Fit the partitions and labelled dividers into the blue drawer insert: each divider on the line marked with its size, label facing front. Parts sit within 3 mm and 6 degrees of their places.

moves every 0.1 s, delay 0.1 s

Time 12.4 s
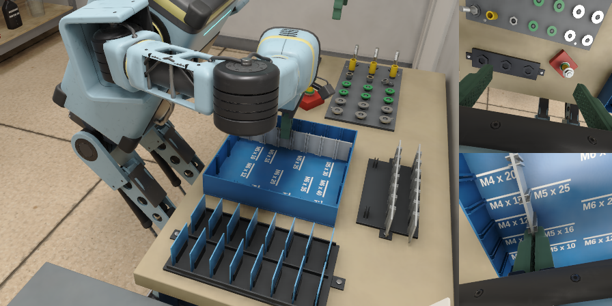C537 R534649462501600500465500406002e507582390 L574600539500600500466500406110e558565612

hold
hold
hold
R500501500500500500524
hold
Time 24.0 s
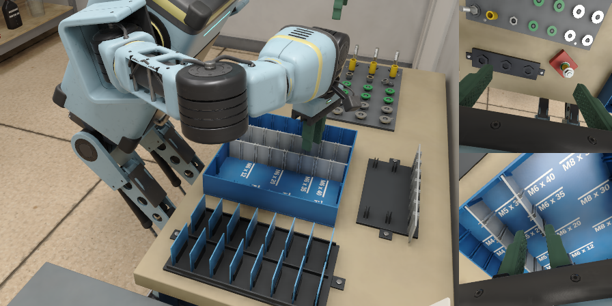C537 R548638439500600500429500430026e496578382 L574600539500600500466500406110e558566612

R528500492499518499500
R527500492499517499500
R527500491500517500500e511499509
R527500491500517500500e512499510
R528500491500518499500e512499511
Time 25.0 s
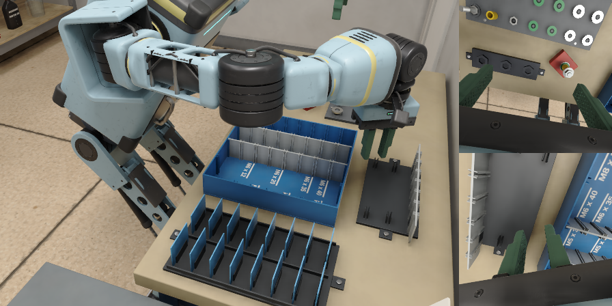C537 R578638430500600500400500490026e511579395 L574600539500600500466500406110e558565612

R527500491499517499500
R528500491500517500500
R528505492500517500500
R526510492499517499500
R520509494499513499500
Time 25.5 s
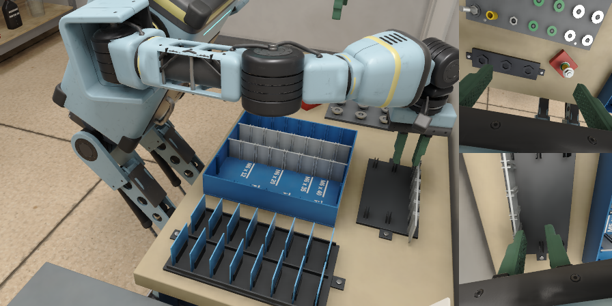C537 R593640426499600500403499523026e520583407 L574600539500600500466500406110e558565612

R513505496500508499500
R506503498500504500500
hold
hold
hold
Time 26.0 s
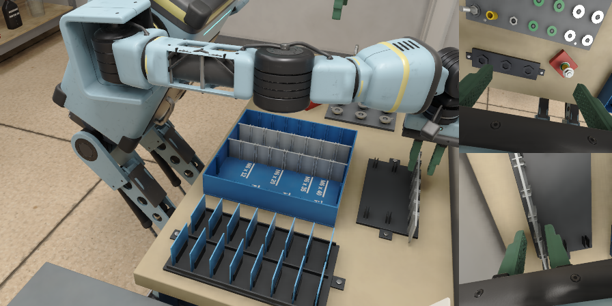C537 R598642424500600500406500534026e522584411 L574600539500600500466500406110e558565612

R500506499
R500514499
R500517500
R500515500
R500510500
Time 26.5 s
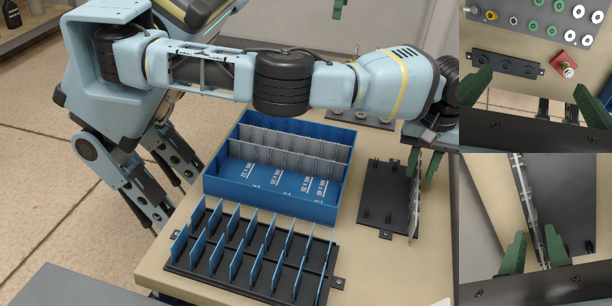C537 R598647424500600500406500534026e522587411 L574600539500600500466500406110e558565612

R500505500
hold
hold
R500500500500500500474
hold
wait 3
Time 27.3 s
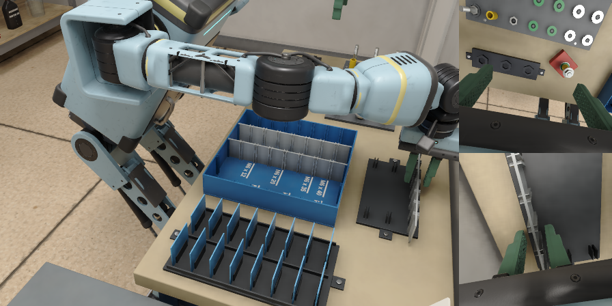C537 R598650424500600500406500534026e522588411 L574600539500600500466500406110e558565612

hold
hold
hold
R500498500
R500491500
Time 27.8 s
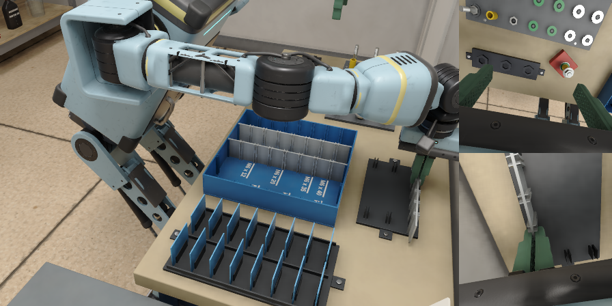C537 R598649424500600500406500534002e522588411 L574600539500600500466500406110e558565612

R500480500
R499467500
R497459501500498500500
R489467501500493500500
R480481501500488500500
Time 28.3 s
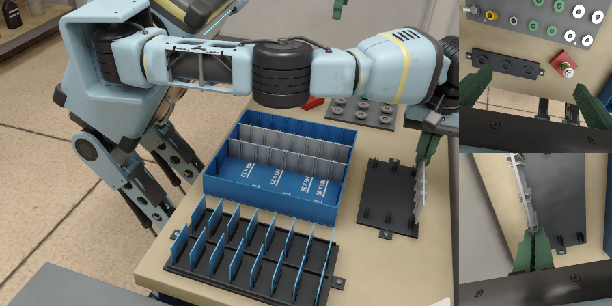C537 R596633424500600500404500529002e520580408 L574600540500600500466500406110e558565612

R473492501500485500500e481489472
R471497502500483500500e479492473
R469500503500482501500e479496475
R469500503501482501500e480498477
R469500502501482500500e479497478
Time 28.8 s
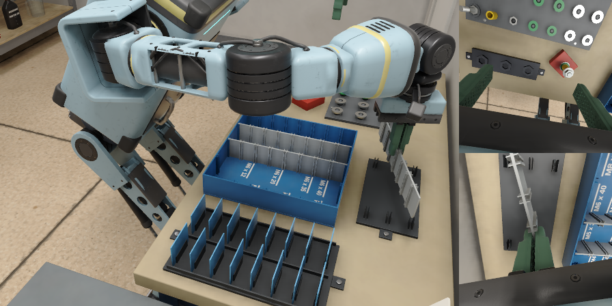C537 R580632425500600500400500498002e509576394 L574600539500600500466500406110e558565612

R469500502500482500500
R469500502500482501500
R470498503500482501500
R469500503500482501500
R469500502500482500500
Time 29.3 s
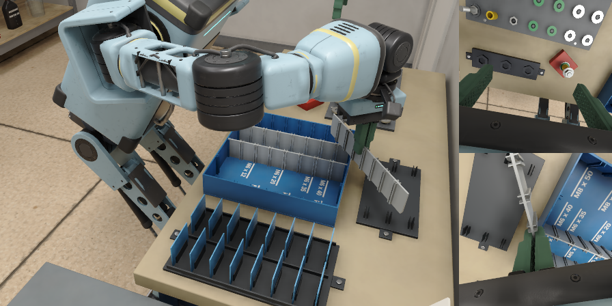C537 R563632427501600500407500463002e498576384 L574600539500600500466500406110e558566612

R469500502500482500500
R470499503500482500500
R470500503501482501500
R469500502501482501500e480499489
R469500502500482500500
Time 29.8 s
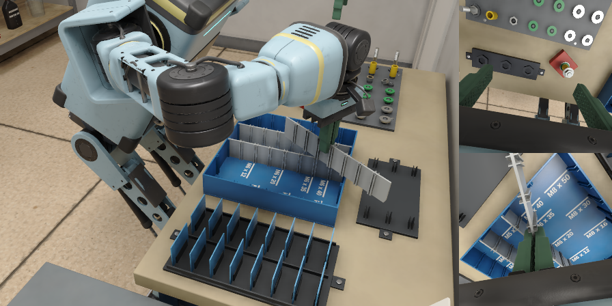C537 R548632428501600500423501436002e489577378 L574600539500600500466500406110e558566612

R469499503500482500500
R469499503500482501500
R470501502500482501500
R470505502500483500500
R471508502500483500500e481502493
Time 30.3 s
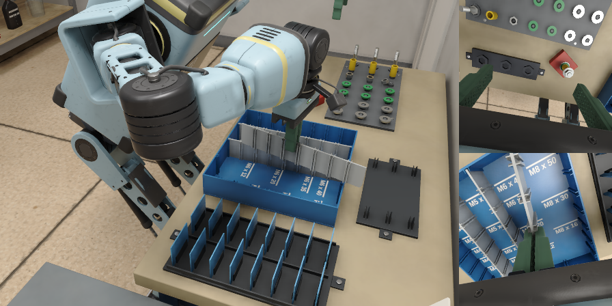C537 R529633429501600500452501412002e476578371 L574600539500600500466500406110e558566612

R477507502500487500500e485501495
R485504502500491500500
R493502501
hold
R500500500
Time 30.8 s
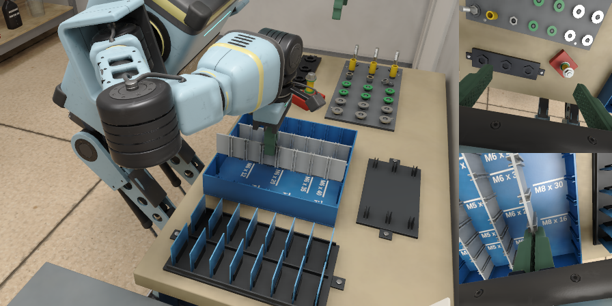C537 R522635429501600500465501406002e471579370 L574600539500600500466500406110e558566612

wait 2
R500502500
R500505500
R500510500
R500514500
R500518500
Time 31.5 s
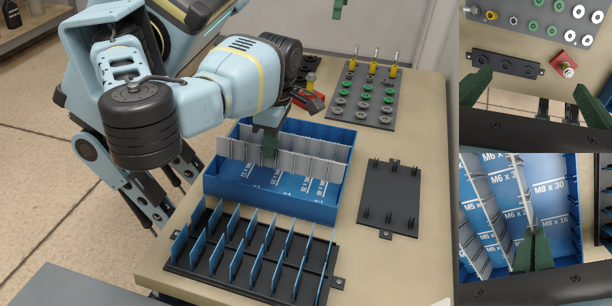C537 R522638429501600500465500406002e472581370 L574600539500600500466500406110e558566612

R501521500500500499500
R500520500
R500516500
R500511500
R500507500
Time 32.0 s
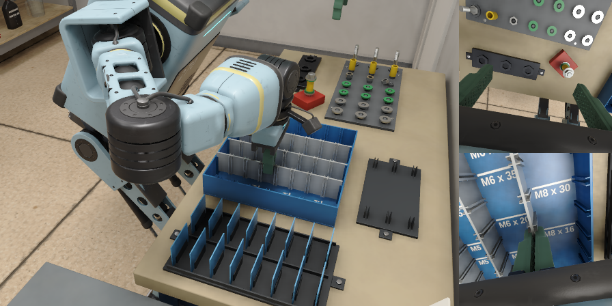C537 R522648429502600500465501406002e472586369 L574600539500600500466500406110e558566612

hold
hold
hold
R500501500500500500524
hold
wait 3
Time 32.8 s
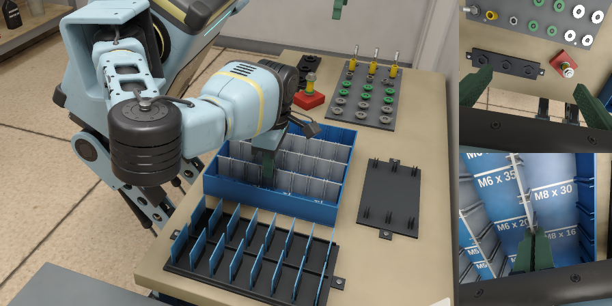C537 R522649429502600500465501406002e473586369 L574600539500600500466500406110e558566612

hold
hold
hold
R500495500
R500487500
R499479499500500500540e497488500
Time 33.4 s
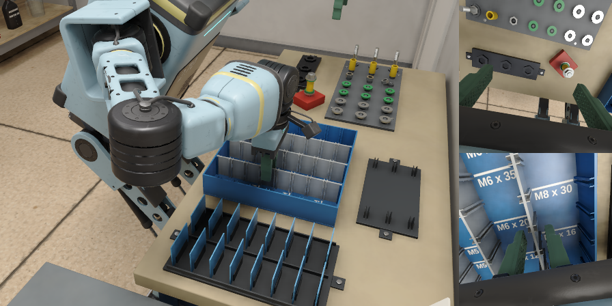C537 R522649430502600500465501406026e472586369 L574600539500600500466500406110e558566612

R498473498500500500540e495486500
R494473491499500499540e486489498
R487478481499500497540e470496494
R480481472499500496540e454499492
R476481466498500495538
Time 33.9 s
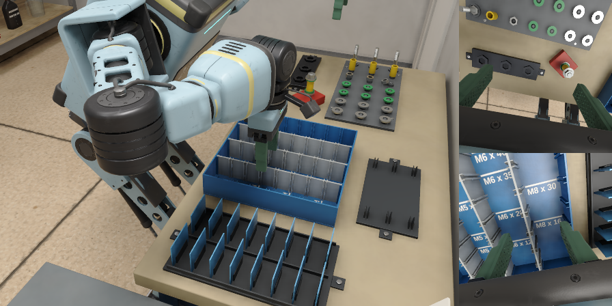C537 R518635423505600499465501406079e459581367 L574600540500600500466500406110e558565612

R475481465497500495500
R474480464497500495500
R474480464498500495500
R475481464498500495500
R479484469498500495500
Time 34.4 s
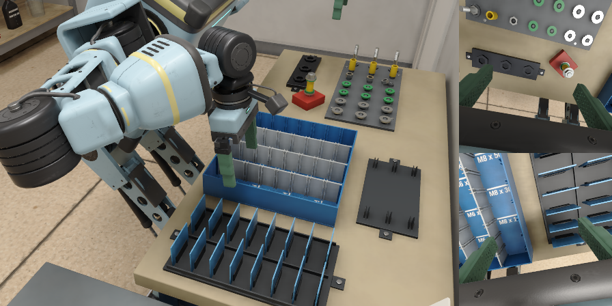C537 R504624404515599495465501406110e428587368 L574600539500600500466500406110e558565612

R485488478498500497500
R492493488499500499500
R497497496
hold
hold
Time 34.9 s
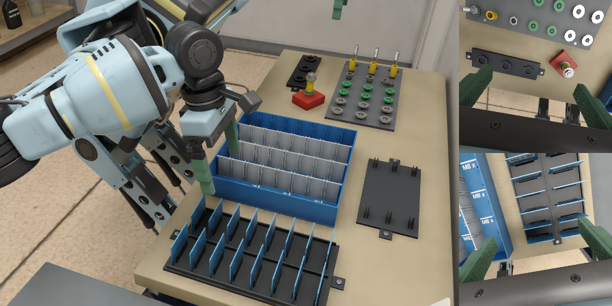C537 R498619395519598493466500406110e419590371 L574600539500600500466500406110e558565612

hold
B496498500
B484494500
B471490500
B464488500
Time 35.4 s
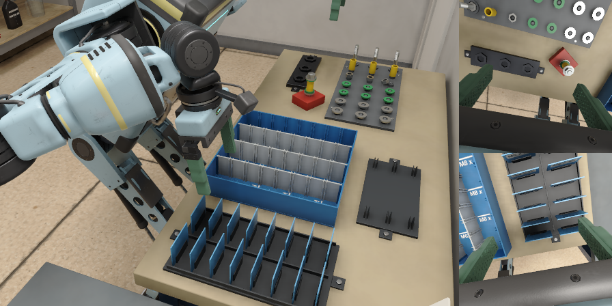C537 R492620395519598493466500406110e413590371 L568601539500600500467500406110e551565612

B467489500
B479493500
hold
hold
hold
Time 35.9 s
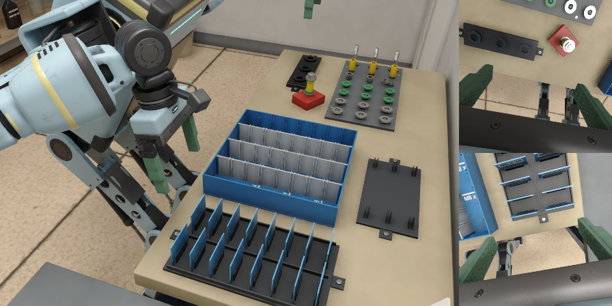C537 R481620396519598493466500406110e403590371 L557600540500600500466500406110e541565613

hold
R498500500
hold
hold
hold
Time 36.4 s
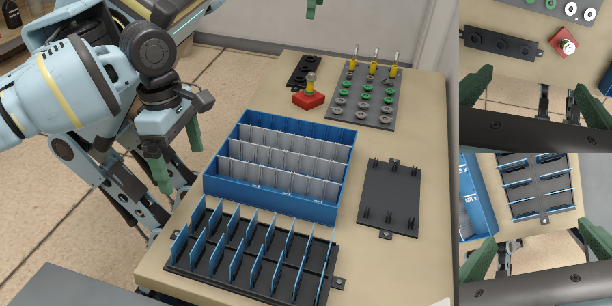C537 R482620396519598493465500406110e403590371 L557600540500600500466500406110e541565613

hold
R500501500501503500460
R501502501501506500460
R501504501502511501460
R501506502503515501460
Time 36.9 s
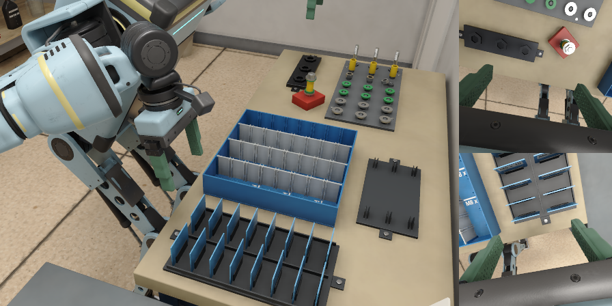C537 R482621396518598493457502410079e404590371 L557600540500600500466500406110e541565613

R502507502504517501460
R502507502504517501460
R502506502503517501470
R502506502503517501500
R502507502503517501500
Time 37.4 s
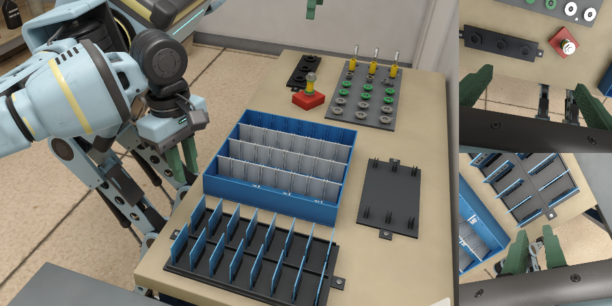C537 R483624397514599495430506429020e406589370 L557600540500600500466500406110e541565613

R502507502503517501500
R502506502503517501500
R502506502503517502500
R502507502503517502500
R501507502502517501500
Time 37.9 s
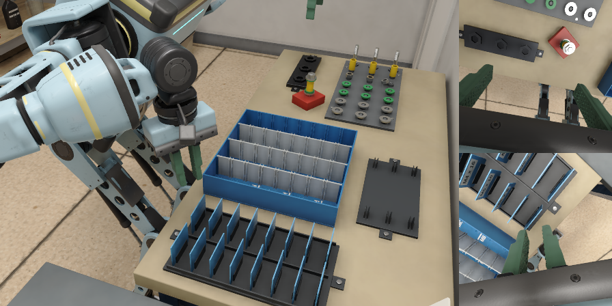C537 R484628398510599497411507456020e409588369 L557600540500600500466500406110e541565613

R501506502502517501500
R502506502502517502500
R502507502502517502500
R502507502502517502500
R502506502502518502500
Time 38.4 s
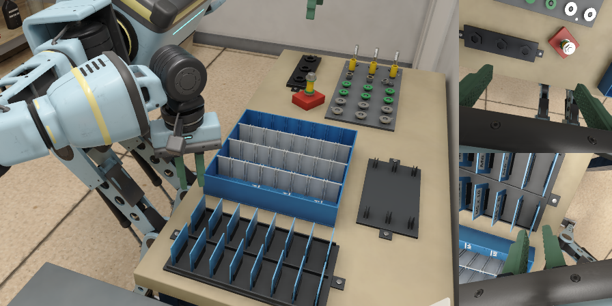C537 R485632399506600498401505488020e412588368 L557600540500600500466500406110e541565613

R502506502501518501500
R502507502501517501500
R502508502501517502500
R501514502501517502500
R501521502501516502500
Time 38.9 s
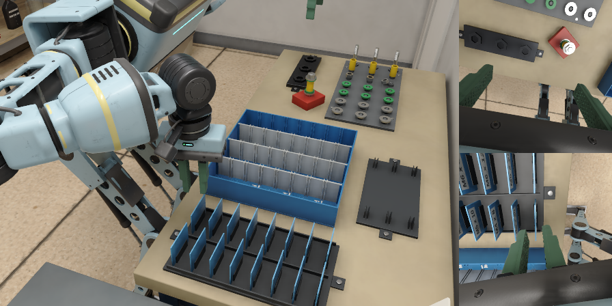C537 R486637400502600499402502521020e415589368 L557600540500600500466500406110e541565613

R501517501501512501500
R501509501500508501500
hold
R500501500500501500500
hold
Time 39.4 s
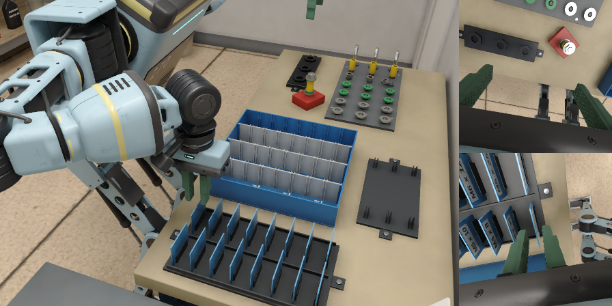C537 R486642401500600500406500534020e416589367 L557600540500600500466500406110e541565613

R500500500
R500501500
R500507500
R500514500
R500516500
R500515500
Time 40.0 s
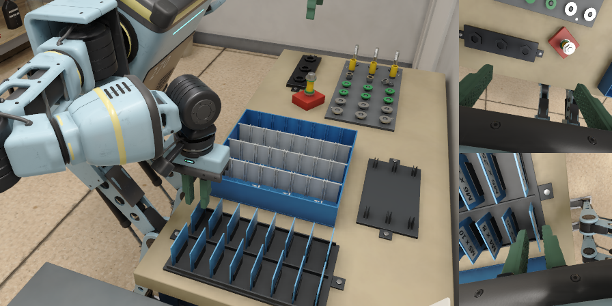C537 R486646401500600500406500534020e416590367 L557600540500600500466500406110e541565613

R500510500
R500505501
hold
hold
R500500499500500500480
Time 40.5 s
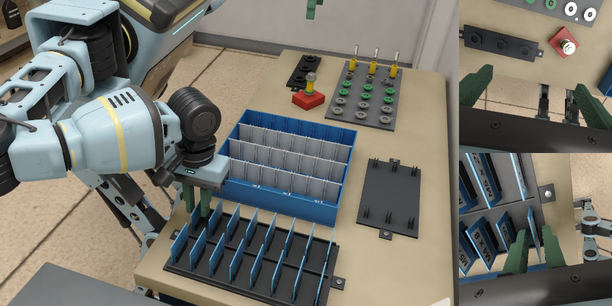C537 R486650401500600500406500534020e416591367 L557600540500600500466500406110e541565613

hold
R500500500
hold
R500499500
R500492500
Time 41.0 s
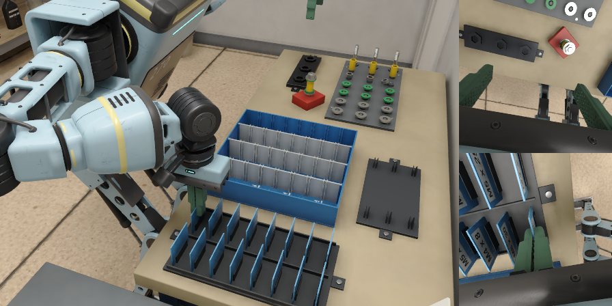C537 R486650401500600500406500534001e416591367 L557600540500600500466500406110e541565613

R500482500
R501469501
R504462502e507489499 Le500500499
R514467507
R525477512
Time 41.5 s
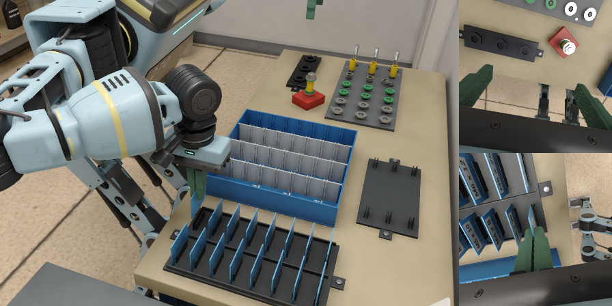C537 R488636402501600500406501534001e420587367 L557600540500600500466500406110e541565612

R535490517
R542497520
R544500521
R544500521
R544500522e549491511
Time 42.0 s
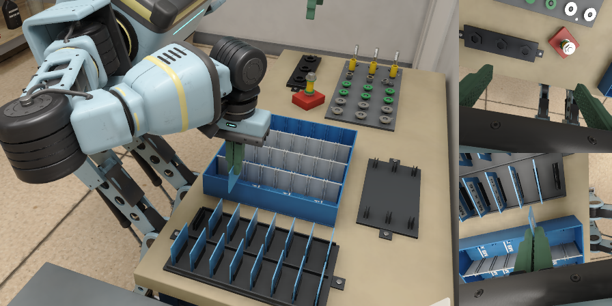C537 R508631412500600500406500534001e448582368 L557600540500600500466500406110e541565612

R544500522e547490514
R544499521500500499500
R544500521
R544506521
R541509520
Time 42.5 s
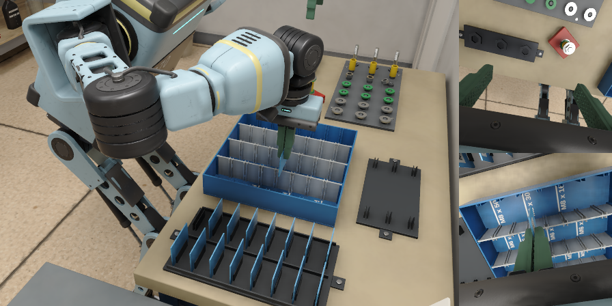C537 R533632424500600500406500534001e473579378 L557600540500600500466500406110e541565613

R531508515
R520504510
R510501504
R503500501500500499500
hold
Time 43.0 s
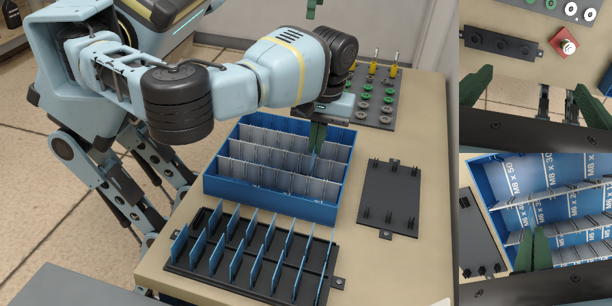C537 R545634430500600500406500534001e482580384 L557600540500600500466500406110e541565613

hold
R499503499
R499507499
R499512499
R500515499
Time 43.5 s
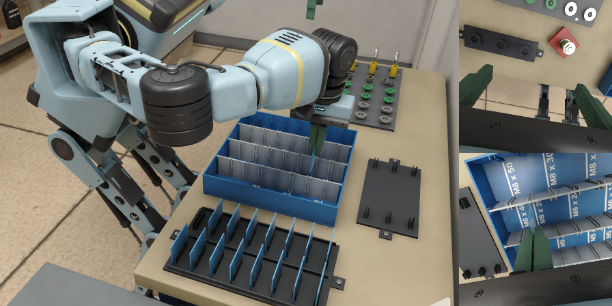C537 R545636430501600500406501534001e482581384 L557600540500600500466500406110e541565613

R500519500
R500522500e501507500
R500521500
R500516500
R500511500
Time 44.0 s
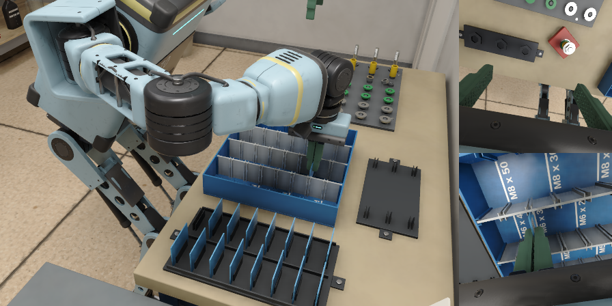C537 R545647430501600501406500534001e482586384 L557600540500600500466500406110e541565613

R500507500
hold
R500501500
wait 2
R500500500500500500519
hold
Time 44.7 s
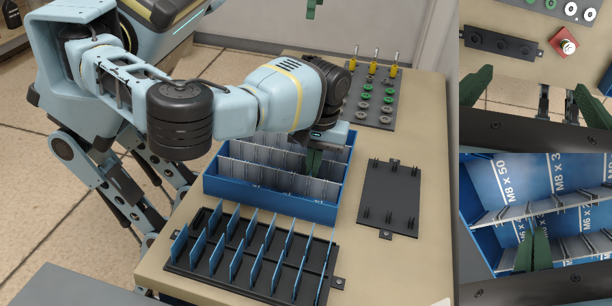C537 R545650430501600500406501534001e483587384 L557600540500600500466500406110e541565613

hold
hold
R500495500
R500488500
R498480499
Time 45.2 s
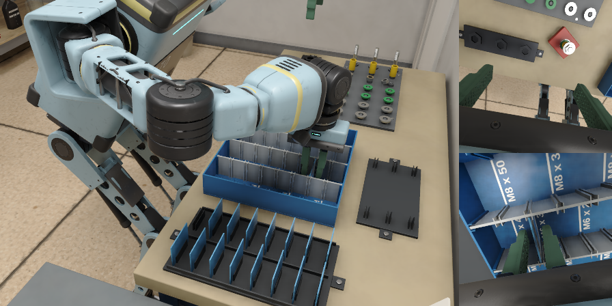C537 R545648430501600500406501534020e482586384 L557600540500600500466500406110e541565613

R494474496
R485477491
R473488483
R463496477
R459499474e458499478
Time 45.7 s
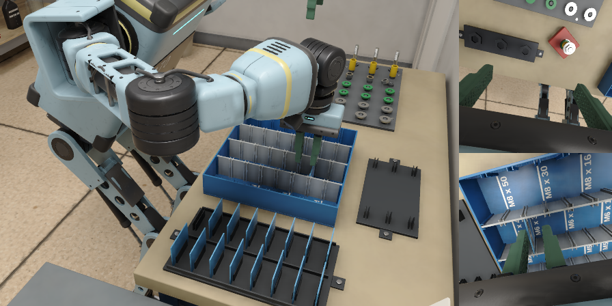C537 R538638426501600500406501534020e475582379 L557600540500600500466500406110e541565613

R459500474e455499480
R458500475
R458500475500500501500
R459500474
R459503474
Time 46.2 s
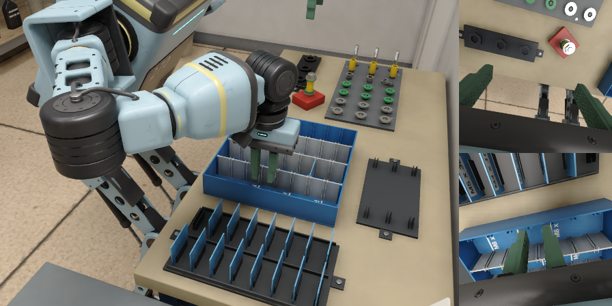C537 R513638410501600500406501534020e445584367 L557600540500600500466500406110e541565613

R459509474500500501500
R465511478
R475507485
R487503492
R495501497
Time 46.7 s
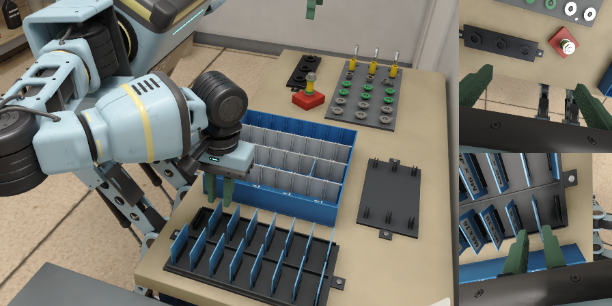C537 R495642398501600500406500534020e424588366 L557600540500600500466500406110e541565613

hold
hold
R501507500
R501514499
R500516499
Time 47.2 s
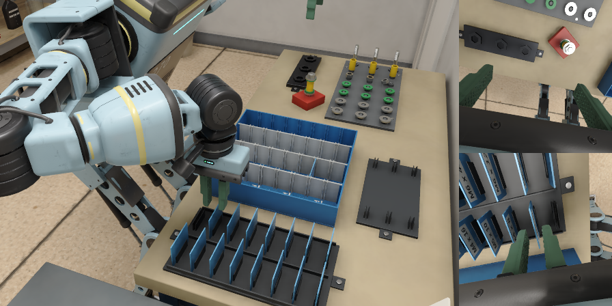C537 R495644398500600500406500534020e424589366 L557600540500600500466500406110e541565613

R500514500
R500510500
R500505500
R500502500
hold
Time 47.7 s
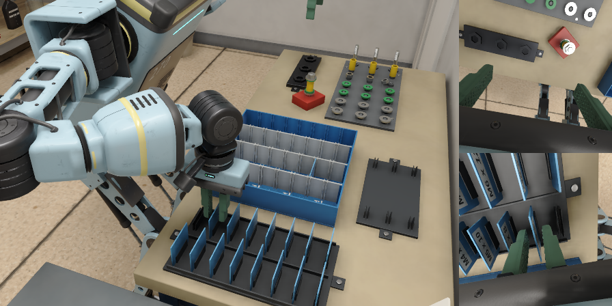C537 R495649398500600500406500534020e424590366 L557600540500600500466500406110e541565613

hold
R500500500500500500480
hold
hold
hold
hold
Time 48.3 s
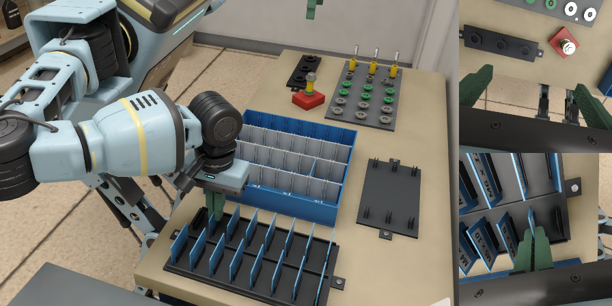C537 R495650398500600500406500534001e424590366 L557600540500600500466500406110e541565613

hold
R500495500
R500485500
R501472501
R504460502e505488499
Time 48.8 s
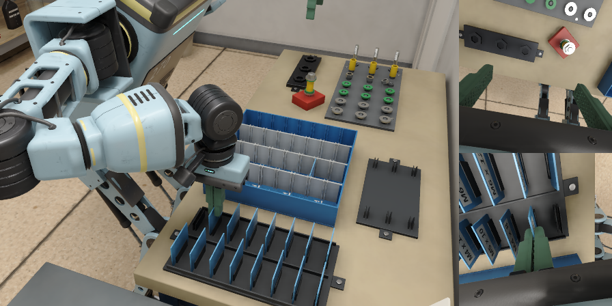C537 R495643398500600500406500534001e424589366 L557600540500600500466500406110e541565613

R513463507e518485499 Le499498501
R528477514
R540490520
R547497523
R549503525
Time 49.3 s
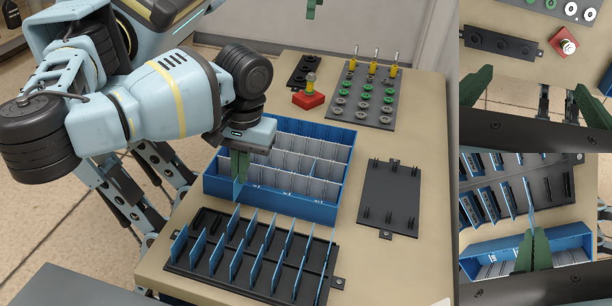C537 R511632406500600500406500534001e444582367 L557600540500600500466500406110e541565613

R549507525500500499500e552495513
R542509522e544496514
R531507516e531498511
R518504509
R507501503
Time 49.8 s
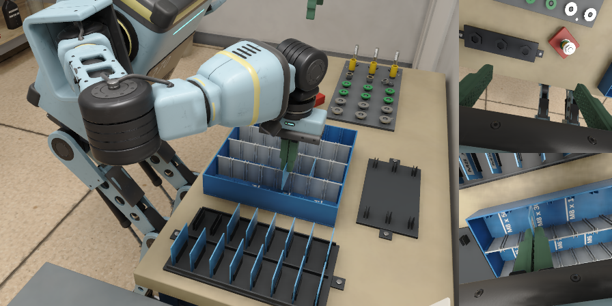C537 R531635417500600500406500534001e466581374 L557600540500600500466500406110e541565613

hold
hold
hold
R500503500
R500506500
R500510500
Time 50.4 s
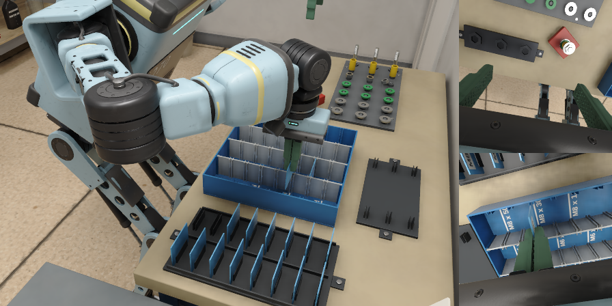C537 R531636417501600500406500534001e466581374 L557600540500600500466500406110e541565613

R500514500
R500519500
R500522500
R500521500
R500517500
